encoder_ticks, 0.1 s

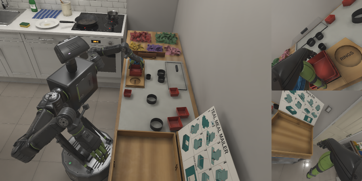R joints 92 72 -48 106 -98 101 -150, 433 -372 309, 0 0 -100, 100 0 0, 96, tips 15 -12 123, 21 106 124, 4 106 125, -13 107 122, -28 104 102. L joints 120 139 -100 125 72 -74 10, 212 557 82, 1 -1 -100, -91 -40 -1, 96, tips 15 14 122, 21 -103 125, 4 -100 126, -13 -101 122, -27 -96 106. Torso joints 411. Base. Camera 770 -729 1140, -28 67 -69, 90 43 5
3099,2864,1497,3259,937,3195,345,96,15,-12,123,21,106,124,4,106,125,-13,107,122,-28,104,102,3414,3624,915,3469,2867,1202,2157,96,15,14,122,21,-103,125,4,-100,126,-13,-101,122,-27,-96,106,411,0,0,2048

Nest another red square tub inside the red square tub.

3099,2863,1497,3259,937,3195,345,96,15,-12,123,21,106,124,4,106,125,-13,107,122,-28,104,102,3412,3612,926,3474,2871,1192,2172,96,16,20,119,21,-113,120,4,-111,124,-13,-111,119,-27,-106,101,411,0,0,2048
